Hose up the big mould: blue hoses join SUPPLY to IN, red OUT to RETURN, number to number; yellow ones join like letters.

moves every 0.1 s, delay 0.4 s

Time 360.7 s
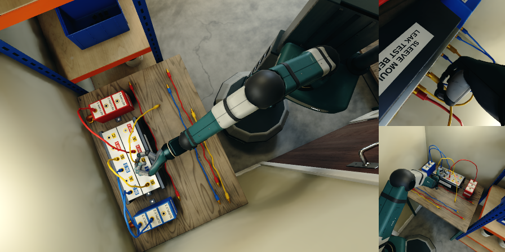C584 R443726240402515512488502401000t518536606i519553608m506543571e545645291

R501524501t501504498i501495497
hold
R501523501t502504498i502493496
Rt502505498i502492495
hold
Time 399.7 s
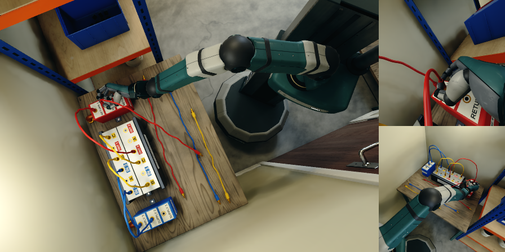C584 R408725298431526433431504572002t518534607i518558608m506546562e530655319

R500501500505499499500
R501502500509498497500
R501503500511497496500
R501503501510497496500
R501502501509498497500
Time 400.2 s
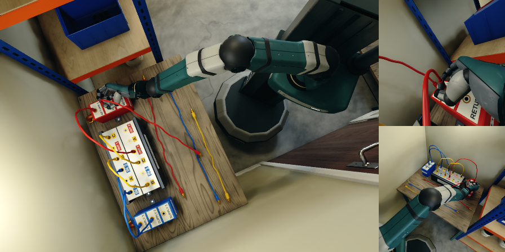C584 R408726298431527433431503572002t518534606i518558608m506546562e530655319

R501502500507498498500
R501504500
R500504500
R497503500
R495502499t502513493i503488492m500499501
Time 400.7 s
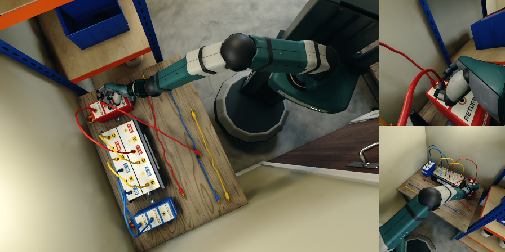C584 R408728298435541436428495569002t518534606i518558608m506546562e531653320

R494502499
R495502499t502515492i503486491
R496502499t502518490i504484489
Rt502520487i504481487
R500503500t503523485i505479485
